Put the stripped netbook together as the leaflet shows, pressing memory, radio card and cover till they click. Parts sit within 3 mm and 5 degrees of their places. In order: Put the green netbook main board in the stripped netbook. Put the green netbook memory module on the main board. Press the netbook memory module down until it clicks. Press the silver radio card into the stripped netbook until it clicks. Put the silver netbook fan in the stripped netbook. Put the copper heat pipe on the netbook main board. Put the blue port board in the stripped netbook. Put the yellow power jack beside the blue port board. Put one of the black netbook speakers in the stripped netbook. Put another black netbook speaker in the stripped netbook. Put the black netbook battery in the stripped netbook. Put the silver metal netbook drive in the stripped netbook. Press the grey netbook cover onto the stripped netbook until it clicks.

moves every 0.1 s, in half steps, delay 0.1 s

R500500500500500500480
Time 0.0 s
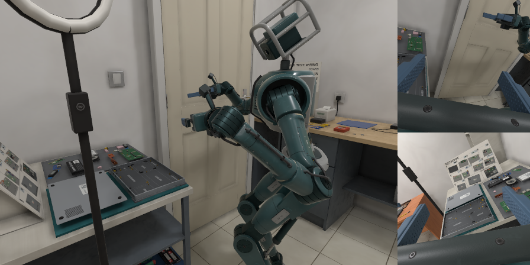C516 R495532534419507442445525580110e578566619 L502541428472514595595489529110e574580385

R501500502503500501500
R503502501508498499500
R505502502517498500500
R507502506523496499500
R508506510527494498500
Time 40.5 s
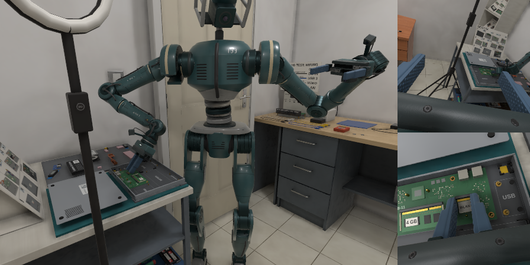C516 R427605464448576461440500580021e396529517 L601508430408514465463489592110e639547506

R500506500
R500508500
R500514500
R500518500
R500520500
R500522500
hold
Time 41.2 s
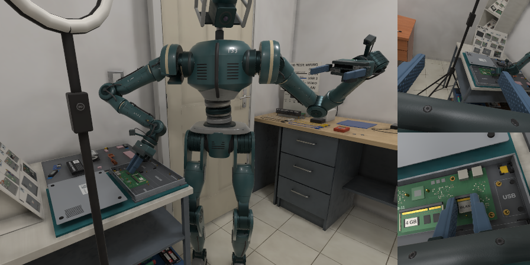C516 R427605464447574460440500580021e396529517 L601508431407514465463489592110e639547506

R500522500503500497500
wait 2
R500512500
R500504500503500497510
R500502500503500497507
hold
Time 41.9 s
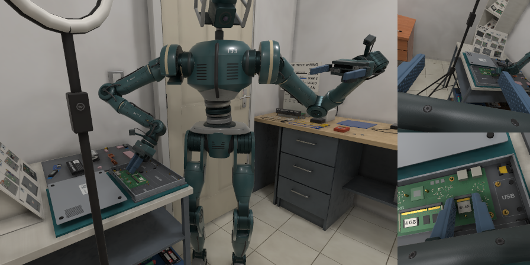C516 R426605464447575461440499580028e396529517 L601508431408514465463489592110e639547506

R503502497
hold
R501496497
R501488497
R499474498
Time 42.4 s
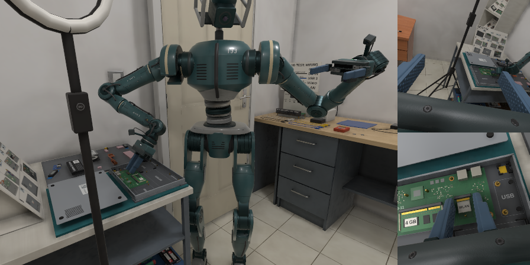C516 R427604464448576461440499580028e396528517 L601508430408514465463489592110e639547506

R497466503500504500538
R484464513500514500500
R467468524501524497500
R445474540502540495500
R432480549503552492500
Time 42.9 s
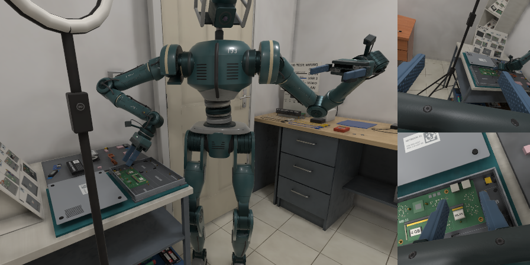C516 R420595469443577472456500590055e393520521 L601508430408514465463489592110e639547506

R426488556503558492500
R425492559501560493500
R425496559501560491500
R425500559501560491500
R426502558499560492500
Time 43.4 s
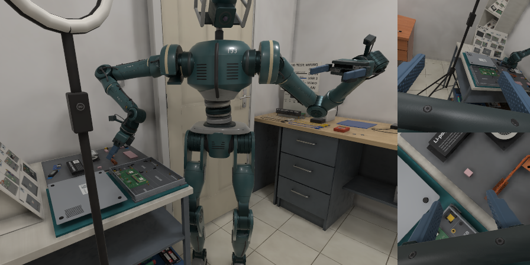C516 R399593484444582506510499600066e390505529 L601508430408514465463489592110e639547506

R428502557497560493500
R429504559497558493500
R430506556497558493500
R429512555495560493500
R431518554493558494500
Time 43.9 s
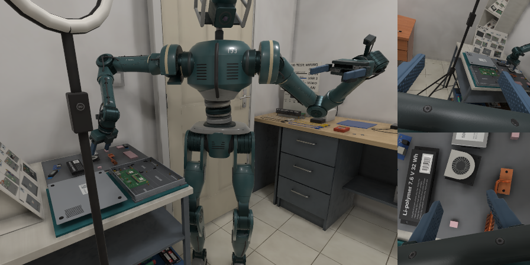C516 R379595499461587531562500578066e391494535 L601508430408514465463489592110e639547506

R438522549493552494500
R447524541496546495500
R464520528497532497500
R480514515497516499500
R491506506500506500500
